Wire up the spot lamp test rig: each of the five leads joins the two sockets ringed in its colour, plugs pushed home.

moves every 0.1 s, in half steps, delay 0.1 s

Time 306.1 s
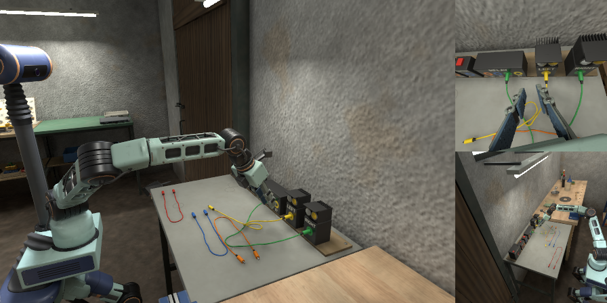C519 R526618461536588532569498428028e419564408

R424496543474430522500e538508542
R424500545478428516500e530504536
R424506547486426508500e518506516
R428512545500426502500e510520490
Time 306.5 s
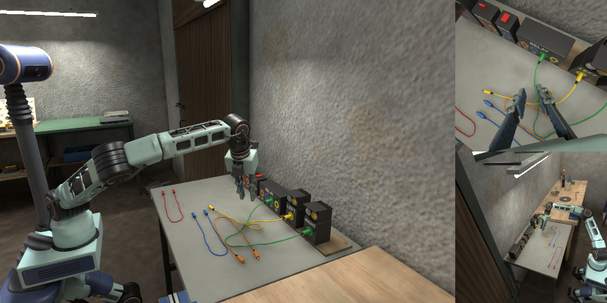C519 R510618471509595529597499474028e425565413

R430514543516428500500e508538472
R434516541528430504500e514556468
R440518541534434506500e526570476
R444524539534436510500
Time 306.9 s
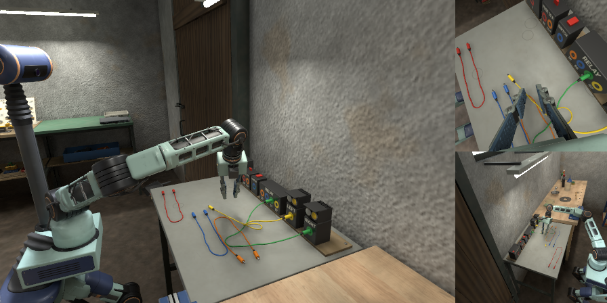C519 R495621480489589545597499526028e427575407

R448528534530438512500
R460526528520448510500
R470526520510460508500
R482522512502476504500
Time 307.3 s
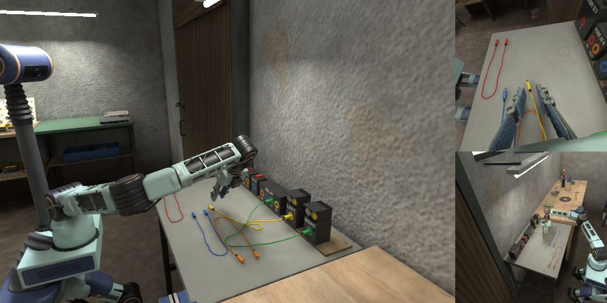C519 R486626486464580549580499560028e435587411

R490522506500488502500
R496514502
hold
R500502500
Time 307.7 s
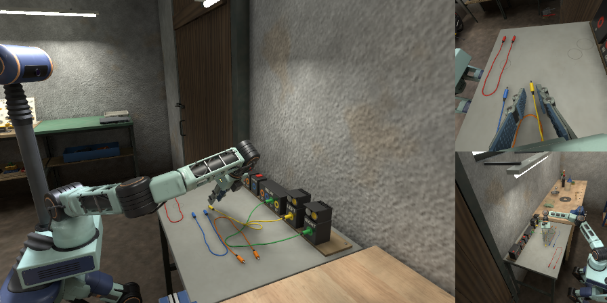C519 R485630487461579547576500565028e436588412

hold
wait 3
R496508506
R492518510500502500500
R490534512500504500500e496518484
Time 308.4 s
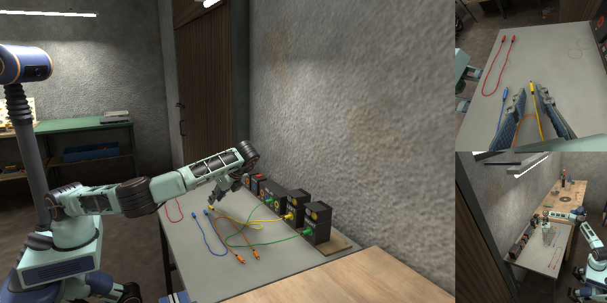C519 R484631488461579547576500564028e436589411

R488544512500506500500e494522480
R492538510e496518486
R494526506e498512492
R498514502e498504496
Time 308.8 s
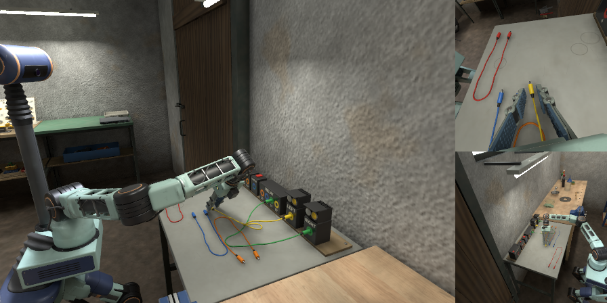C519 R482639490462579548578500562028e435593408

R500506500e500500500
Re500502500
hold
hold
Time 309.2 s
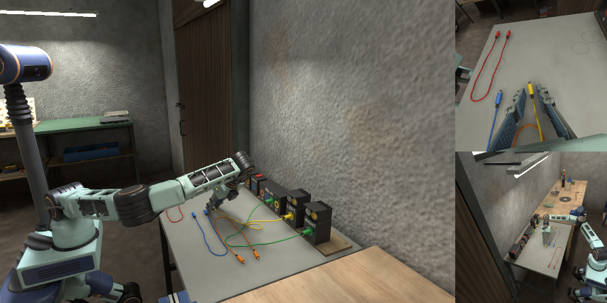C519 R482639490462579548578500562027e435593408

hold
R500506500498500498490
R500506500498500498490
R500506500500500500490
R502506502500500500481
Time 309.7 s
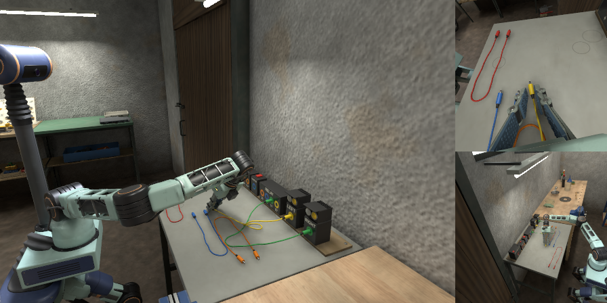C519 R482639490462579548578500562017e435593408

hold
hold
hold
hold
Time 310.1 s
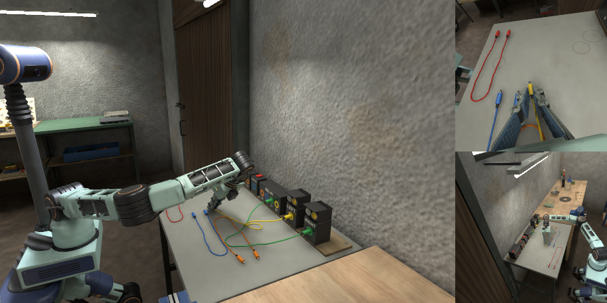C519 R482640490462580547578500562010e435593408

R504498496
R510484490
R520458480500502500500
R532434468500504500500
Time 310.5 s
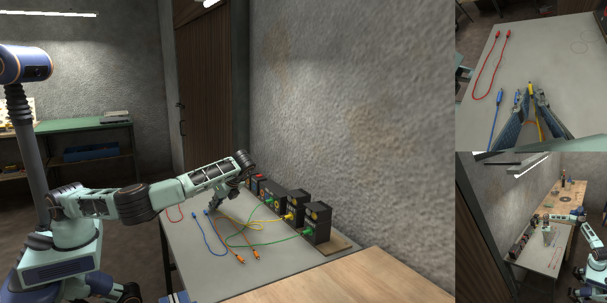C519 R484635488463580548579500562010e435591409

R544428462500520500500e496474506
R552436462500544500500
R556448465500560500500
R552462470502566500500
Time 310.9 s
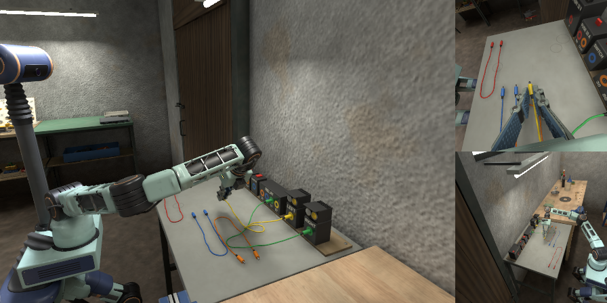C519 R495621480477580556593500537010e431584407

R548476476502566498500
R546484478500566498500e448472456
R544488484500564500500
R544492484500566500500
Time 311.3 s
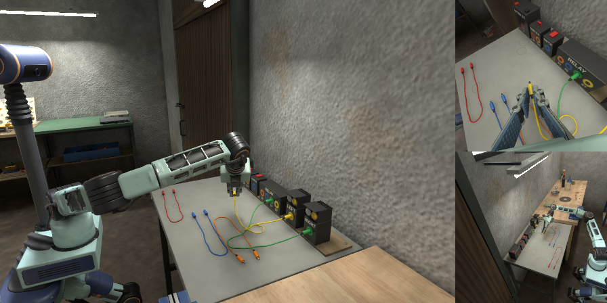C519 R505617475507579560599500488010e421577398

R542496484500564500500
R542498486500566498500
R542502488500566498500
R540506490500566500500e468432532
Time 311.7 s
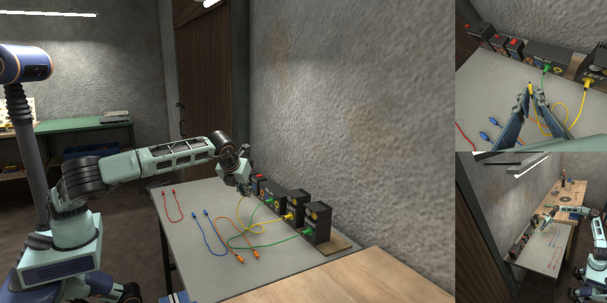C519 R514617473535579550582499443010e411564398

R542508492500564500500
R540510496500558500500
R536510498500552500500
R530510500500540500500
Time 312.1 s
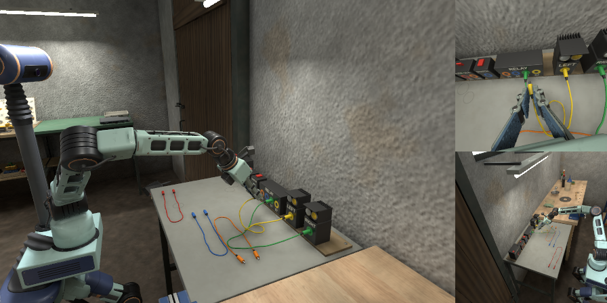C519 R523619472553579531550500413010e408550411

R524508502500526498500
R518506502498512498500
R512504502498504500500
R506504502
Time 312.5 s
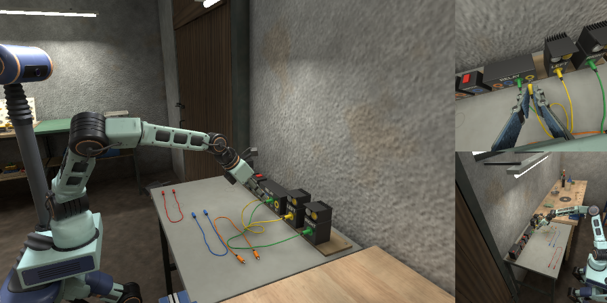C519 R527621472557579523539499408010e410547418

R502502502
hold
hold
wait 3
R500512500
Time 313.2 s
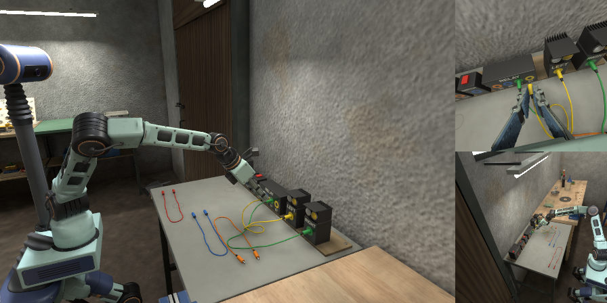C519 R528621472556579523539499408010e411547418

R502524502
R506534504
R510534504
R514526506e520516498
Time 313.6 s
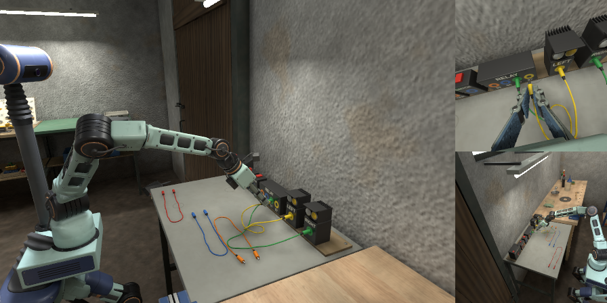C519 R529627473556579523539499408010e413549419

R518516506
R520508508
R520502510
R520498508
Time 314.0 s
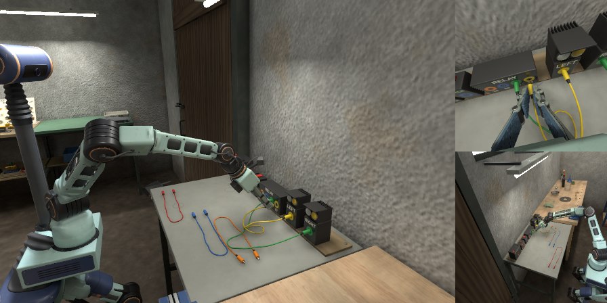C519 R533630475556579523539499408010e418552420

R520498508
R524498510
R526498514
R524496514
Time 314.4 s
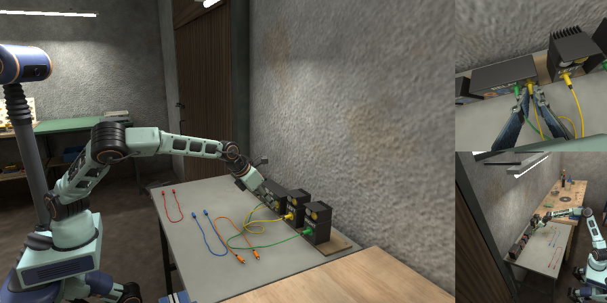C519 R536629476555581522539499408010e421554422

R524494514
R524496514
R520500512504500492500
R510500506
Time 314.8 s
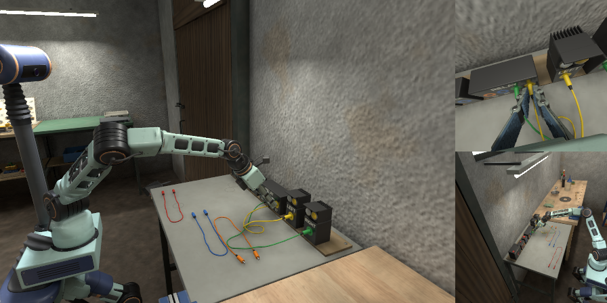C519 R536629476554581522538499408010e421555422

R500500500
R498500500
hold
hold
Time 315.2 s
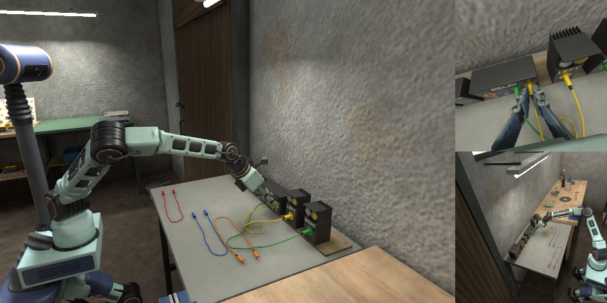C519 R536629476556579523538500408010e420553421

R498498502500500500517
hold
hold
R500500498
hold
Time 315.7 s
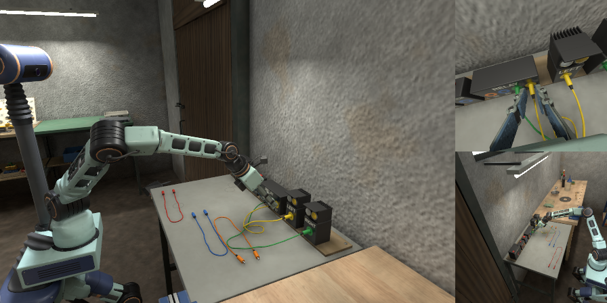C519 R535629476557579523538500408028e419553421

hold
R496492496
R490478492
R474458474500510500500
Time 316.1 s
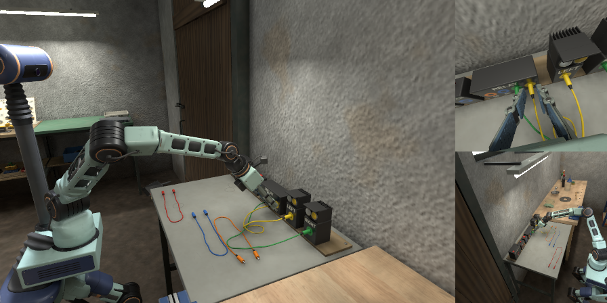C519 R535628475557579523538500408028e418552421

R453444446500530500500e428436511
R437444423500550500500
R435460413500564500500
R437478409500572500500
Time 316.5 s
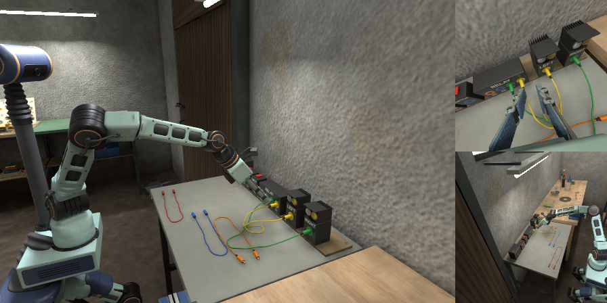C519 R524617462561579507512500401028e400536429

R439490409500576498500
R443498409500578498500e469474560
R445506411500578500500e492492536
R449516418498574500500e512502520
